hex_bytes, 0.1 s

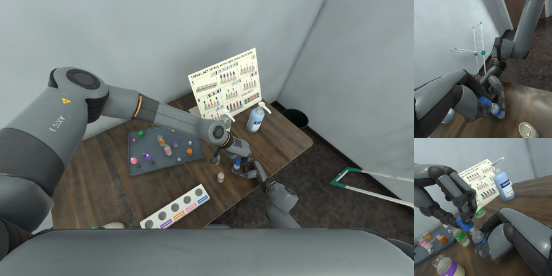R 138 688 290, -89 40 24, 26 0 97, 22, tips 16 25 123, 25 64 125, 6 64 124, -13 42 57. L 129 615 286, 5 100 -2, -100 5 0, 14, tips 16 -31 123, 25 -60 124, 6 -63 124, -14 -43 56. Base. Head 0 57. Camera 727, 0 84 55, 100 0 0

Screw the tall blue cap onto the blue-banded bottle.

800800800800800800EE3800800800800800800800800800800800800800800800800800800FFE800800800800800800800800800800800800800800800800800
